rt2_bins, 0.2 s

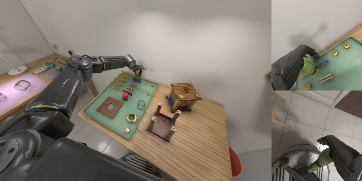R -63 -311 445, 37 52 -77, -38 -67 -64, 96, tips 15 -12 123, 21 106 124, 4 106 125, -13 107 122, -28 104 102. L 684 204 922, 0 0 -100, -99 16 0, 20, tips 15 -29 124, 23 -64 125, 6 -64 125, -10 -40 66, -21 -39 59. Base. Head 19 48. Camera 95 25 1425, 63 22 -74, 32 -95 0

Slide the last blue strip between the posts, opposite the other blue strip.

0 128 128 128 128 128 128 0 128 128 128 128 128 128 128 128 128 128 128 128 128 128 128 129 127 118 128 128 128 201 128 128 128 128 128 128 128 128 128 128 128 128 128 128 128 128 128 128 128 128
